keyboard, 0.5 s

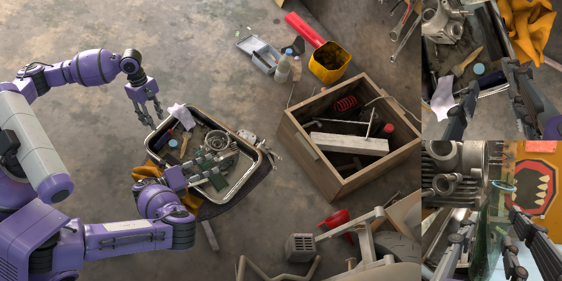R 129 1561 836, 88 6 47, 14 -98 -12, 46. L -72 1545 1020, 33 89 -33, -70 -1 -71, 44. Camera 2062, 8 85 52, 100 -9 0

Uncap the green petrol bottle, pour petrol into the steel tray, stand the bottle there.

R> a1 r12 w1 k7 l5 x7 L> a77 r36 w20 k9 e7 l9
